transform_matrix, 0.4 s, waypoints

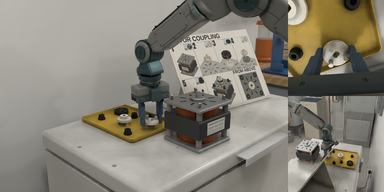R 621 182 32, 0 -2 -100, -36 -93 1, 46. Camera -86 934 423, 67 -68 -29, -72 -69 -2
matrix: 0.931 -0.364 0.003 0.621 -0.364 -0.931 -0.015 0.182 0.008 0.013 -1.000 0.032; gripper: 0.046

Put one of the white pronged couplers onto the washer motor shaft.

matrix: 0.758 -0.652 -0.001 0.616 -0.652 -0.758 -0.015 0.181 0.009 0.012 -1.000 0.090; gripper: 0.036
